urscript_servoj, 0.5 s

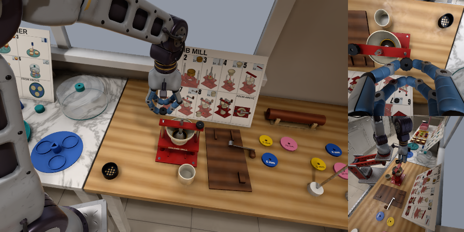R joints 51 10 113 0 58 -127, 588 -347 216, 0 0 -100, 23 97 0, 20, tips 18 -17 146, 18 19 146, -18 6 142, -18 -5 142. Torso joints 345. Base. Camera 126 -239 708, 63 -20 -75, -23 -97 7
servoj([0.8841, 0.1677, 1.9711, -0.0014, 1.0041, -2.2209])
rq_move(214)
set_thumb([0.018, -0.017, 0.146])
set_index([0.018, 0.019, 0.146])
set_middle([-0.018, 0.006, 0.142])
set_ring([-0.018, -0.005, 0.142])
set_torso([0.345])
set_base([0.000, 0.000, 0.0000])

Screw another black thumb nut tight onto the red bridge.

servoj([0.8833, 0.1716, 1.9781, -0.0040, 0.9909, -2.2465])
rq_move(242)
set_thumb([0.018, -0.010, 0.144])
set_index([0.017, 0.008, 0.143])
set_middle([-0.018, 0.007, 0.143])
set_ring([-0.018, -0.006, 0.143])
set_base([0.000, 0.000, 0.0006])
